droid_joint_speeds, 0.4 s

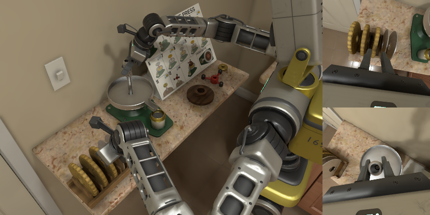R joints 90 4 -73 64 -111 75 24, 601 70 215, 44 32 -84, 58 -82 0, 29. L joints 42 94 -36 124 -98 64 27, 419 372 171, 52 -7 -85, -13 -99 0, 26. Torso joints 468. Base. Camera 35 668 827, 39 -58 -71, -83 -55 -1

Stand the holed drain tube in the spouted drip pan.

[-0.25, 0.06, -0.14, 0.10, -0.17, -0.23, 0.08, 1.00, 0.00, 0.00, 0.00, 0.00, 0.00, 0.00, 0.00, 0.76, 0.000, 0.000, 0.000, 0.000]
